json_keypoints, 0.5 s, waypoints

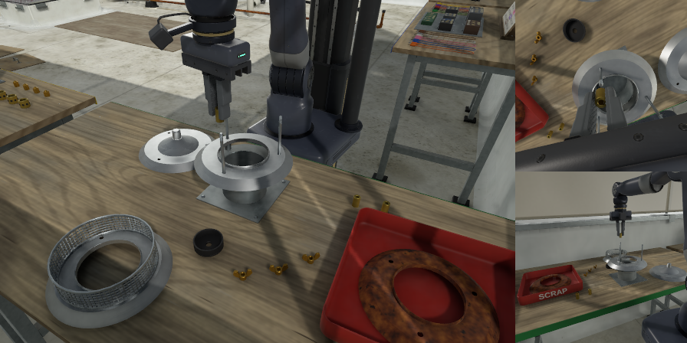R 502 128 239, 0 0 -100, -4 -100 0, 14. Base. Camera 891 509 507, -64 -49 -60, -61 79 0
{"arm": {"points": [502.6, 128.6, 358.7, 503.0, 145.1, 238.6, 501.6, 111.1, 238.7]}, "base": [0.0, 0.0, 0.000]}

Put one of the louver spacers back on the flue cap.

{"arm": {"points": [502.4, 130.4, 302.7, 502.9, 144.9, 182.6, 501.6, 114.8, 182.8]}, "base": [0.0, -0.2, 0.000]}
